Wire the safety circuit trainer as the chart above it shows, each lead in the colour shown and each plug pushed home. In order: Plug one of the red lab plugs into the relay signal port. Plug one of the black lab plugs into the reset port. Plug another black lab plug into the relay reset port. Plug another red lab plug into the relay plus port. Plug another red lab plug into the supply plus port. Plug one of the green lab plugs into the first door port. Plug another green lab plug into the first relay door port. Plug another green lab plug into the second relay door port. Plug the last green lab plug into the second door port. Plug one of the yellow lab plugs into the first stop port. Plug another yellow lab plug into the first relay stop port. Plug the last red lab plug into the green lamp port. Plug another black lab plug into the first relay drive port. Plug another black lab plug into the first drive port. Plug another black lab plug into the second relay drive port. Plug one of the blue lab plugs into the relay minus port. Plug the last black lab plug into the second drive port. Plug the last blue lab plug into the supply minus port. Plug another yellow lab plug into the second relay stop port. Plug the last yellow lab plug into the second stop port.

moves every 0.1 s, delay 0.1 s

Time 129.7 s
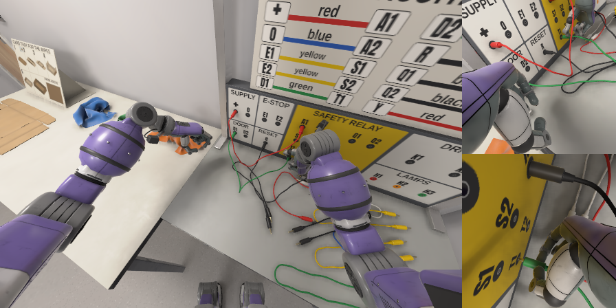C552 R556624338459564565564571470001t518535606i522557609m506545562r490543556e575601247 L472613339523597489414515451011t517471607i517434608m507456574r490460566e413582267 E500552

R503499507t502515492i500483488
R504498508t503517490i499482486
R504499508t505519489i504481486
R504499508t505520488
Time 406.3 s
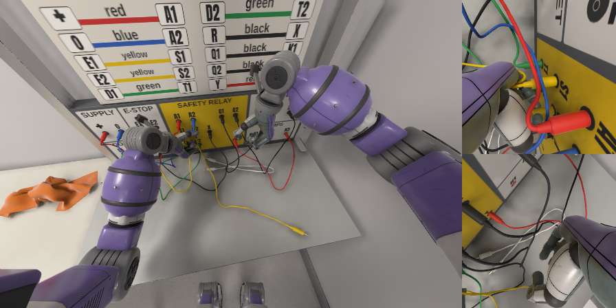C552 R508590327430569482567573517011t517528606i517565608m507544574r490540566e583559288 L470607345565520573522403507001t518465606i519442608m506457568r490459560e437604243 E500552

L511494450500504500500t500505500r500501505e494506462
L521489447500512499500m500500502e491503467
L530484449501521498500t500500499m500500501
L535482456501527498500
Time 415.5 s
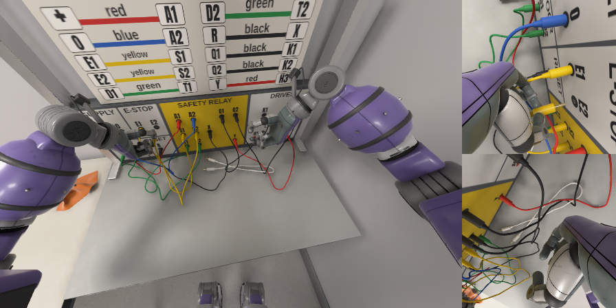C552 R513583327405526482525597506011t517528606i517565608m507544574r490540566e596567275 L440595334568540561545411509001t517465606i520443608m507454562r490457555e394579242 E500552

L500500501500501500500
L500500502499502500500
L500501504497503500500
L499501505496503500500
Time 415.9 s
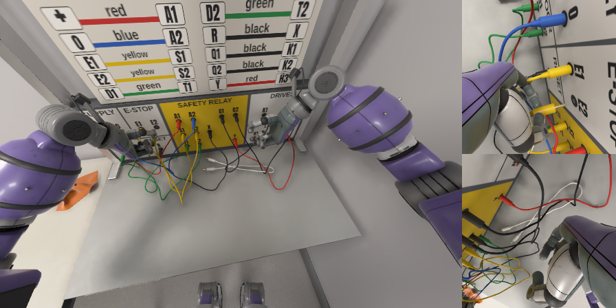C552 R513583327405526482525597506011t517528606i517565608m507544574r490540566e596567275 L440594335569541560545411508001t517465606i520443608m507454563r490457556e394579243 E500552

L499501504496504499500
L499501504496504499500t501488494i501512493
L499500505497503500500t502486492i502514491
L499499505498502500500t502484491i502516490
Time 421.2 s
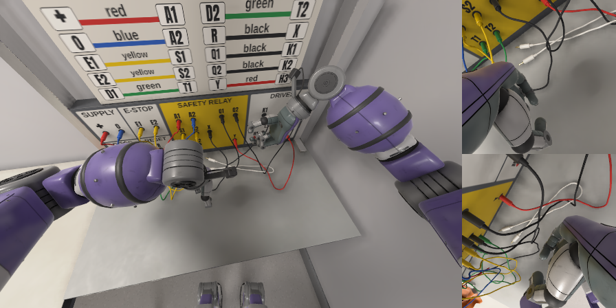C552 R513583327405526482525597506011t517528606i517565608m507544574r490540566e596567275 L484612292509593464516463409012t517472606i517434608m506456574r490459566e410571275 E500552

Li503506502
hold
Li503499503
Li501497504
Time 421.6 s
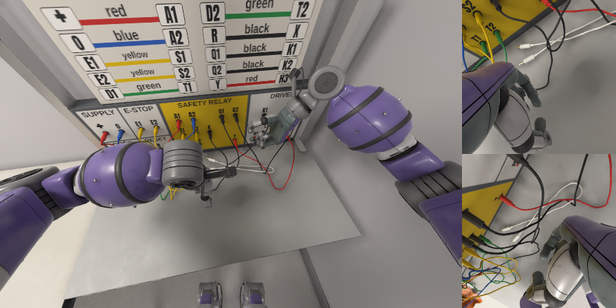C552 R513583327405526482525597506011t517528606i517565608m507544574r490540566e596567275 L484612292509593464516463409010t517472606i520439610m506456574r490459566e409571275 E500552

Li501488504
Li501487504
Li501487503
Li501486502
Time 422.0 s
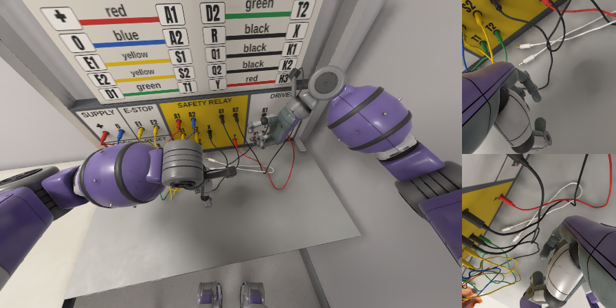C552 R513583327405526482525597506011t517528606i517565608m507544574r490540566e596567275 L484612292510593464516463409017t517472606i522423616m506456575r490459566e409571275 E500552

Li501486501
Li501486500
Li501486499
Li501486498
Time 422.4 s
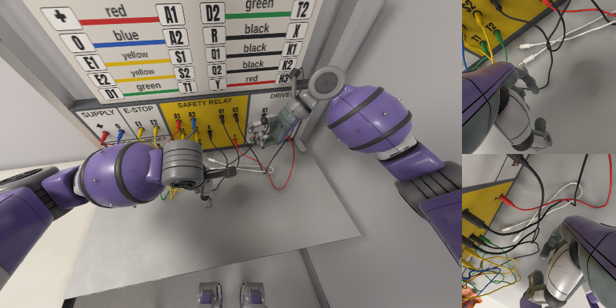C552 R513583327405526482525597506011t517528606i517565608m507544574r490540566e596567275 L484612292510593464517463409026t517472606i523407617m506456575r490459566e409571275 E500552

Lt500499500i501486497
L500502502501501500500i500486496
L501505505502502501500i500490497
L501509507503503501500i500493499
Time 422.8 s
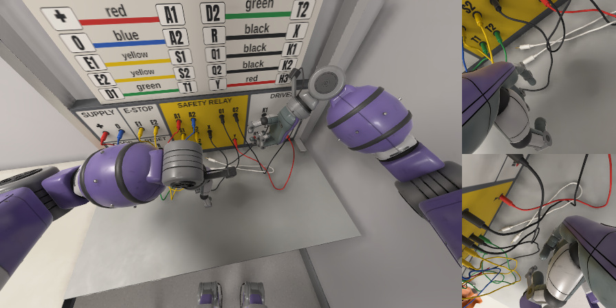C552 R513583327405526482525597506011t517528606i517565608m507544574r490540566e596567275 L484613293508593465516464408035t517472606i524387612m506456575r490459566e410571275 E500552

L501511508503504500500i500495500
L501512508504504500500i501496500
L501512509504504500500i501495499
L501513509504504500500i500495499
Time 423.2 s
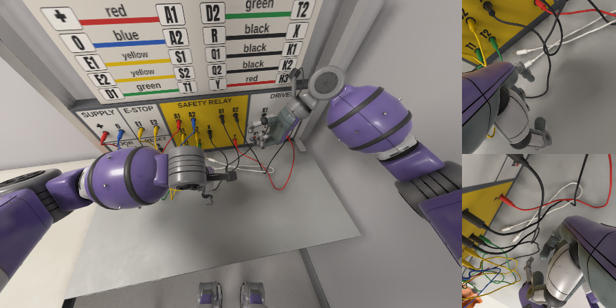C552 R513583327405526482525597506011t517528606i517565608m507544574r490540566e596567275 L484618296506595469510469405038t517471606i524380612m506456575r490459566e409572274 E500552

L500512509504503500500i500495498
L500509507504503500500i500495498
L500507505503502500500i500496498
Li500496499
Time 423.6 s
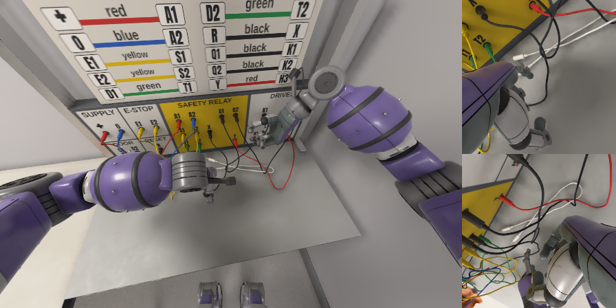C552 R513583327405526482525597506011t517528606i517565608m507544574r490540566e596567275 L484623300505596474506474404041t517471606i524374610m506456575r490459566e409573273 E500552

Li500497499
L500500500i500497499
L500500500500501500500i501496498
Li501496498
L500500500500500500500i501496497
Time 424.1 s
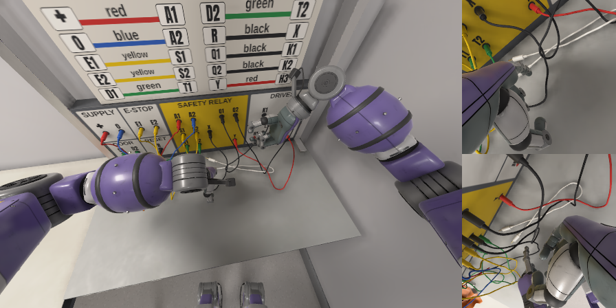C552 R513583327405526482525597506011t517528606i517565608m507544574r490540566e596567275 L484623300504597474505474404045t517471606i525367607m506456575r490459566e409573273 E500552

L500500501i500496497
L501501507i500496497
L503502514
L503505519501500499500
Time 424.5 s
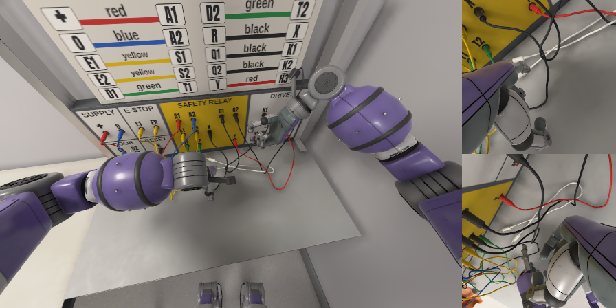C552 R513583327405526482525597506011t517528606i517565608m507544574r490540566e596567275 L485624303504597474505474404047t517471606i525362603m506456575r490459566e410573274 E500552

L503508520501500498500e503498504
L503512518501500498500
L502514514
L501515510501500499500
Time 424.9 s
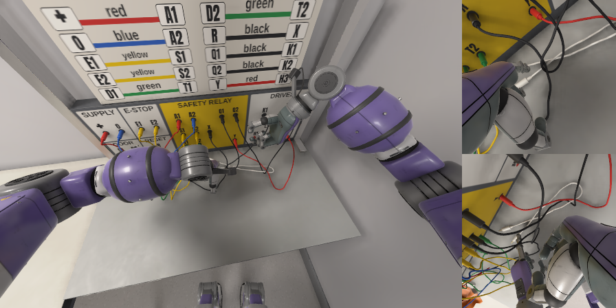C552 R513583327405526482525597506011t517528606i517565608m507544574r490540566e596567275 L486628310507597475505475403047t517472606i525362603m506456575r490459566e411573275 E500552

L500512506
L500507503501500499500
hold
hold
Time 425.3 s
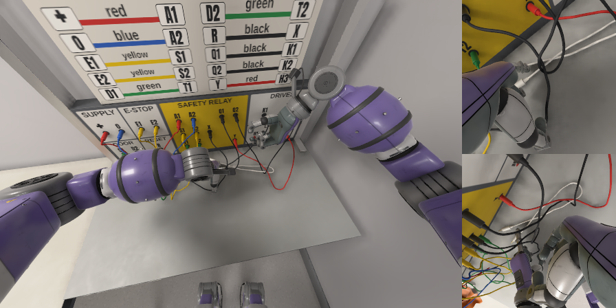C552 R513583327405526482525597506011t517528606i517565608m507544574r490540566e596567275 L486632312508597476504476403047t517472606i525362603m506456575r490459566e412574274 E500552

hold
hold
hold
L500500499
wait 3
L501501501
L501503503
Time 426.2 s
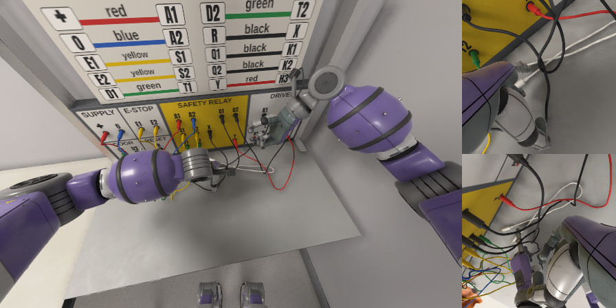C552 R513583327405526482525597506011t517528606i517565608m507544574r490540566e596567275 L486632312508597476504476403047t517471606i525362603m506456575r490459566e412575274 E500552

L500504504
L500503505
L500501506
L500500507
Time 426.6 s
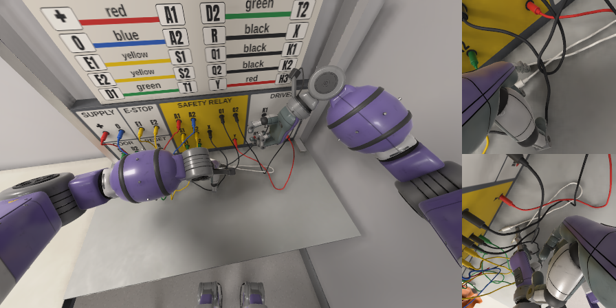C552 R513583327405526482525597506011t517528606i517565608m507544574r490540566e596567275 L486633314508597476504476403047t517471606i525362603m506456575r490459566e413575275 E500552

L499500507
L499500507
L498500507
L498500506
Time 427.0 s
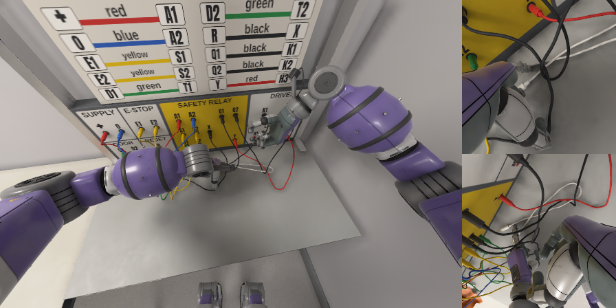C552 R513583327405526482525597506011t517528606i517565608m507544574r490540566e596567275 L486633317508597476504476403047t517471606i525362603m506456575r490459566e413574275 E500552

L499500505
L500500504
hold
hold
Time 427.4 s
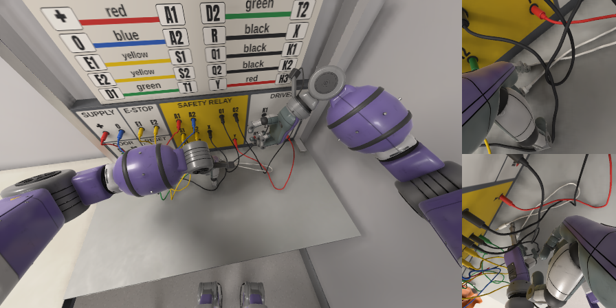C552 R513583327405526482525597506011t517528606i517565608m507544574r490540566e596567275 L486633319508597476504476403047t517471606i525362603m506456575r490459566e413574276 E500552

hold
hold
L500499498
L501498497
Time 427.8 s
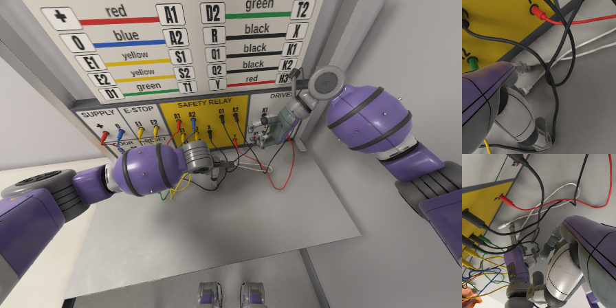C552 R513583327405526482525597506011t517528606i517565608m507544574r490540566e596567275 L486633319508597476504476403047t517471606i525362603m506456575r490459566e413574276 E500552

L501496495
L501493492
L500491490
L500491490e496496501
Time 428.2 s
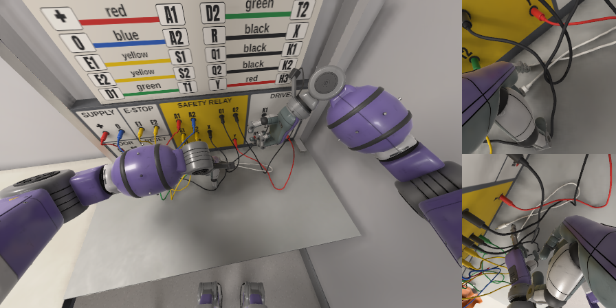C552 R513583327405526482525597506011t517528606i517565608m507544574r490540566e596567275 L486631316508597476504476403047t517471606i525362603m506456575r490459566e412574275 E500552

L500494493
hold
L500500500
hold
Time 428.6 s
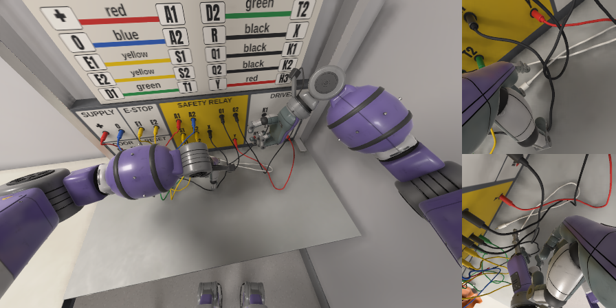C552 R513583327405526482525597506011t517528606i517565608m507544574r490540566e596567275 L486628314508597476504476403047t517471606i525362603m506456575r490459566e412573275 E500552

L500499499t500507500i495516512
R500500498 L500492490t500504500i490549521
R501499496 L499485480i491549510
R501499494500498499500 L496478472i496534496
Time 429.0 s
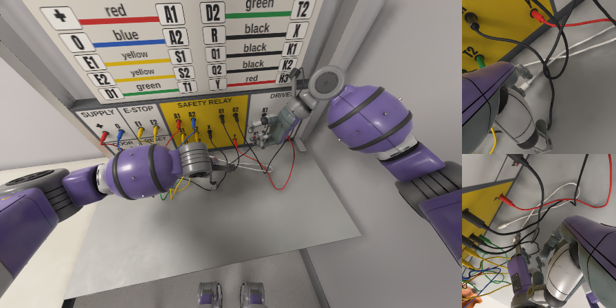C552 R513583326405526482525597506011t517528606i517565608m507544574r490540566e596567275 L486627312508597476504476403041t517476606i519384618m506456575r490459566e411573275 E500552

R502500493500495498500 L494473468i500517486
R503500491501489495500 L492471469499499500500i501512490
R504500489503483492500 L491470474497497500500t500499500i501511495e491489500
R505500488505477489500 L490473482495495500500t499501500i501509499
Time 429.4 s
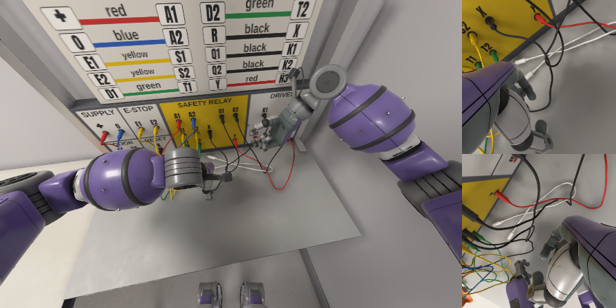C552 R514583322409531472530595511011t517528606i517565608m507544574r490540566e595565277 L483614298509597476506476403020t517476606i516425608m506456575r490459566e405569273 E500552

R506501489506473487500 L490477491493492500500t500497500
R506501490507472488500e495477517 L489479496492490499500t500501500i500504500
R507501490509472489500e500469515 L489480498491490498500t500499500i500503500
R508501490510472489500e501470512 L489480499491489498500t500498500e492483503
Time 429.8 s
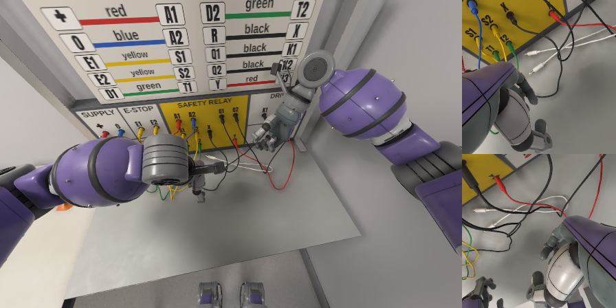C552 R518584316433550444537587533011t517528606i517565608m507544574r490540566e593556284 L479604293514594468517466407015t517475606i517433608m506456575r490459566e403565273 E500552

R508501490511471490500e499476509 L488480501492489498500t500499499i500502499e490477504
R507501491512472492500e499483506 L488482501492489498500t501496498i501506498m500500497r500500498e488476503
R506501492513472493500e501482505 L489482502491489497500t501500500i500501500m500500499r500501500e488478500
R505501492513472494500e502484503 L490483502491489496500t500497500i500502500m500500499r500500499e490483498
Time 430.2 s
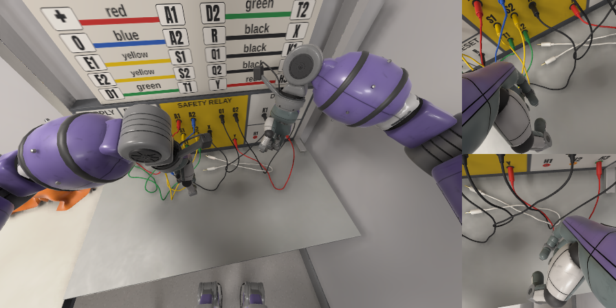C552 R522585312464566434530576558011t517528606i517565608m507544574r490540566e593549286 L475597293521590461529456415011t517472605i518436607m506456574r490459565e399558274 E500552

R505501493513473496500e503490500 L491486502492489496500t500500501i500497501m500500502r500500501
R504501495511477498500 L492489501494490497500
R503500496509482499500 L495491501495492498500
R502501497504491499500 L497496501497496499500
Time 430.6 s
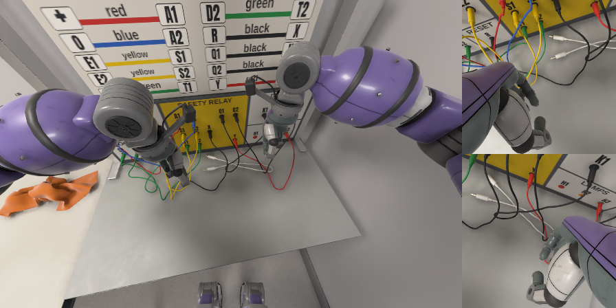C552 R525586309495579439506561579011t517528606i517565608m507544574r490540566e594544287 L471590294533583456539445426010t517471606i518435608m506456574r490460566e395553272 E500552

hold
R500500500500500500500 L500500500
hold
hold
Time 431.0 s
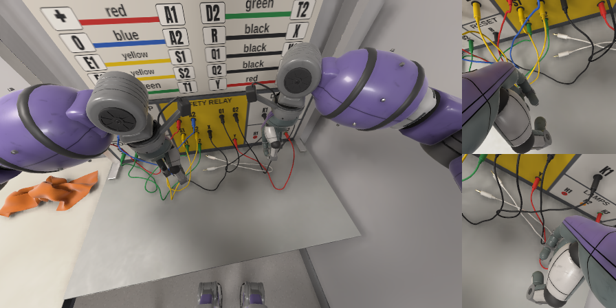C552 R526587309500582442500558582011t517528606i517565608m507544574r490540566e595544286 L471589294536582455541443429011t517471606i518435608m506456574r490460566e395552272 E500552

hold
hold
hold
hold
